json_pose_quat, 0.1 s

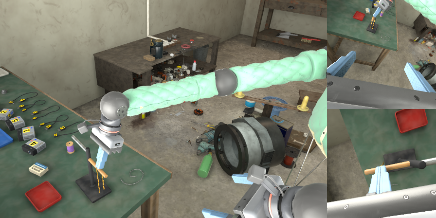R 996 340 965, 23 25 -94, 75 -66 0, 0. L 637 541 1109, 62 -55 -56, -59 -80 12, 110. Camera 746 959 1585, 7 -85 -53, -99 -10 3
{"right": {"position": [0.996, 0.340, 0.965], "rotation": [0.069, -0.898, -0.405, -0.158], "gripper": 0.000}, "left": {"position": [0.637, 0.541, 1.109], "rotation": [0.199, 0.847, -0.250, 0.425], "gripper": 0.110}}

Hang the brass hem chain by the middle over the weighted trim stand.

{"right": {"position": [0.997, 0.340, 0.964], "gripper": 0.022}, "left": {"position": [0.636, 0.541, 1.109], "rotation": [0.198, 0.847, -0.250, 0.425]}}
